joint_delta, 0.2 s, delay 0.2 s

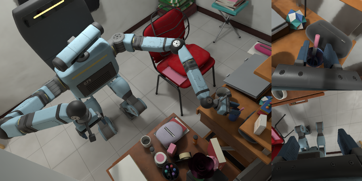R joints 127 34 -100 89 -60 101 -125, 577 -195 418, 0 0 -100, 0 -100 0, 94. L joints 92 36 -115 61 23 -58 -77, 886 494 115, 73 61 -31, 64 -77 0, 36. Torso joints 128. Camera 1094 -133 1191, -56 22 -80, 60 77 -21

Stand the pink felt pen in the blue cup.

L526528504585498445501502
